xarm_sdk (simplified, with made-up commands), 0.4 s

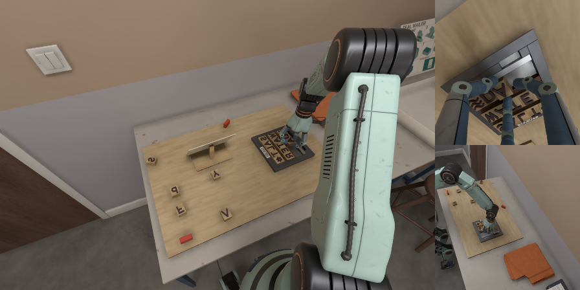R 402 -329 49, -9 3 -100, -50 86 7, 34, tips 0 -27 146, 17 10 144, -23 14 147. Base. Camera 41 180 711, 56 -25 -79, -40 -92 0
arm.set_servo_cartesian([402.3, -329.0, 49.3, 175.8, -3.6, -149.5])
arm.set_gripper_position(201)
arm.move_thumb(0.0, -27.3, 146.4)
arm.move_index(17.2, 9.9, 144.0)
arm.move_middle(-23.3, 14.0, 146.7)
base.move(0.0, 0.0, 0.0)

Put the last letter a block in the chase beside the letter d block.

arm.set_servo_cartesian([401.7, -330.1, 50.2, 175.9, -3.6, -149.5])
arm.set_gripper_position(217)
arm.move_thumb(0.0, -29.4, 146.5)
arm.move_index(19.2, 11.4, 144.0)
arm.move_middle(-25.4, 15.2, 146.8)
base.move(0.0, -0.1, 0.0)
